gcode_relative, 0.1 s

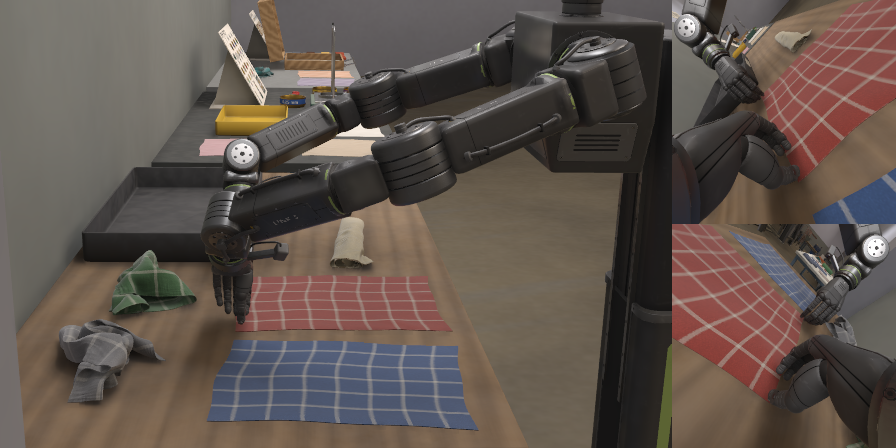R 598 -106 25, 0 1 -100, 0 100 1, 22, tips 12 22 104, 18 57 105, 3 57 106, -11 57 102, -23 59 92. L 591 114 24, 0 0 -100, 0 100 0, 22, tips 13 -22 104, 17 -57 105, 3 -57 105, -11 -57 102, -24 -60 91. Base. Camera 492 1520 570, -3 -96 -27, -100 3 1

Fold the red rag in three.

T1 G91 G1 X-0.1 Y0.1 Z-2.1 A0.0 B0.0 C0.0 S21.7
T2 G91 G1 X0.6 Y0.5 Z-1.9 A0.0 B0.0 C0.0 S21.8
